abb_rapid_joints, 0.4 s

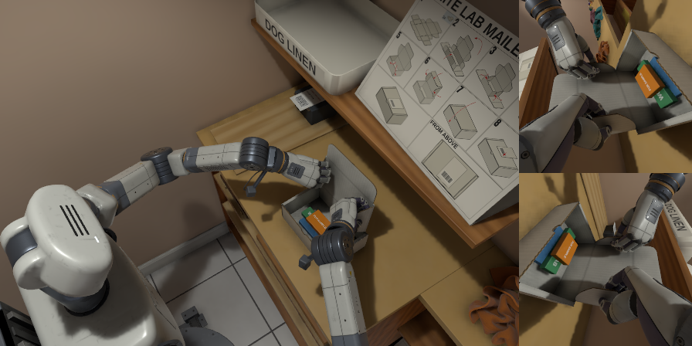R joints 59 39 -57 108 37 -59 -19, 643 -113 955, 67 -23 -70, 37 93 5, 0, tips 17 45 120, 21 56 124, 4 57 124, -12 59 121, -27 61 109. L joints 54 29 -49 101 43 -59 -37, 658 62 954, 70 11 -70, -21 98 -5, 0, tips 15 -44 121, 21 -56 124, 4 -57 124, -12 -58 122, -27 -58 109. Torso joints 639. Base. Camera 189 -404 1894, 30 50 -81, 79 -60 -8
T_ROB_R: MoveAbsJ [58.7,38.7,-57.3,108.4,37.2,-59.2,-19.1], vmax, fine, tool0;
T_ROB_R: g_MoveTo 0.0;
T_ROB_R: Set_thumb [17.2,44.6,119.8];
T_ROB_R: Set_index [21.0,56.3,123.9];
T_ROB_R: Set_middle [4.0,57.4,124.1];
T_ROB_R: Set_ring [-12.2,59.2,121.1];
T_ROB_R: Set_little [-27.1,60.6,108.8];
T_ROB_L: MoveAbsJ [54.3,28.8,-48.9,101.4,42.9,-59.4,-36.8], vmax, fine, tool0;
T_ROB_L: g_MoveTo 0.0;
T_ROB_L: Set_thumb [15.4,-44.2,120.7];
T_ROB_L: Set_index [21.4,-56.3,124.2];
T_ROB_L: Set_middle [4.5,-56.6,123.8];
T_ROB_L: Set_ring [-12.4,-57.7,121.8];
T_ROB_L: Set_little [-26.7,-57.7,109.4];
Set_torso [639.1];
Set_base [0.0,0.0,0.0];

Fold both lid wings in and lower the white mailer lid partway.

T_ROB_R: MoveAbsJ [58.6,38.1,-57.3,108.7,36.0,-60.5,-17.6], vmax, fine, tool0;
T_ROB_R: Set_thumb [19.2,65.6,108.9];
T_ROB_R: Set_index [19.9,39.7,116.8];
T_ROB_R: Set_middle [4.3,51.2,121.4];
T_ROB_R: Set_ring [-12.3,55.7,120.1];
T_ROB_R: Set_little [-27.5,60.9,109.0];
T_ROB_L: MoveAbsJ [54.3,28.1,-49.2,101.6,41.4,-60.4,-35.1], vmax, fine, tool0;
T_ROB_L: Set_thumb [21.4,-70.2,106.2];
T_ROB_L: Set_index [20.0,-38.8,116.6];
T_ROB_L: Set_middle [4.4,-49.8,121.5];
T_ROB_L: Set_ring [-13.4,-58.9,123.7];
T_ROB_L: Set_little [-28.3,-55.8,109.4];
